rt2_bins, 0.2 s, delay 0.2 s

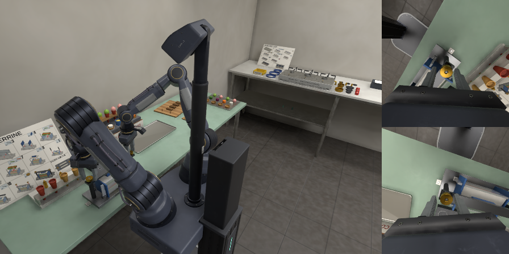R 408 -39 143, -1 -1 -100, -38 93 -1, 44. L 406 205 143, -1 -1 -100, 85 52 -2, 44. Base. Camera -411 613 888, 48 -72 -50, -82 -57 3

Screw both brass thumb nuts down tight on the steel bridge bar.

0 128 128 128 128 129 129 153 128 128 127 127 129 129 153 128 128 128
